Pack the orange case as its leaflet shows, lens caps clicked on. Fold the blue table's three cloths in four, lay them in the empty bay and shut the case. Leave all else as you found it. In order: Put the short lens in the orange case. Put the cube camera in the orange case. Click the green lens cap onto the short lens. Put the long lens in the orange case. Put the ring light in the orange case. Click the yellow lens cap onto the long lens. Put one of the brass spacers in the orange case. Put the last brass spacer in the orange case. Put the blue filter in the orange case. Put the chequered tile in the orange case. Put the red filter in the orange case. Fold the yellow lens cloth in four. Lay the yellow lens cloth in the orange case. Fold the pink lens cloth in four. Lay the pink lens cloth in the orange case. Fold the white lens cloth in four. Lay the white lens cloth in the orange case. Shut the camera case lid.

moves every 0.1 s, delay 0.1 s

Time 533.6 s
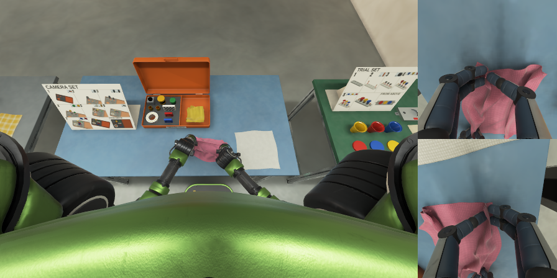C568 R518734313500600495491495401000t500492641i512509644m488508643e566650232 L471734326500600497518503598000t500507641i512491643m488491643e435652235 E500569

Rt500503500i500497500m500497500 L500500499499498501500t500497499i500503500m500503500
R500500499498500501500t500504499i500496499m500497499 L500500499498497501500t500496499i500504499m500504499
R500500499498500501500t500504499i500496499m500496499
R500500499497500500500i500496499 L500499500497498500500i500504499m500504499
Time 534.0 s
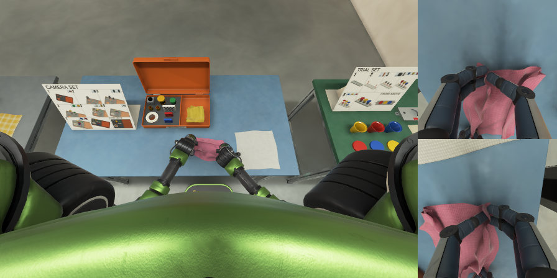C568 R518734312499600493491493401000t500493642i512508644m488507644e566650233 L471734326499600495515505599000t500507642i512492644m488492644e435652236 E500569

R500500500497500500500t500504499 L501499500496499500500t500496499
Ri500495499m500496499 Lt500495499
Rt500505498 Li500505498
R500500499m500495499 Lt500494498m500505498
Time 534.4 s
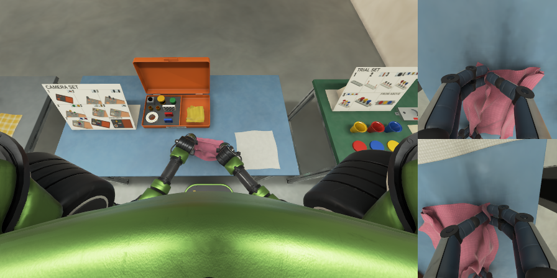C568 R518734313499600491491491401000t500493642i512508645m488506644e565651233 L471734326499600492514508599000t500506642i512492645m488492644e436652238 E500569

L500500499i500506498m500506498
Ri500494498
Rt500506498
hold
Rm500495498
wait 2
R501498500 L499498499501499500500
R501495501502500500500 L499495499502499500500
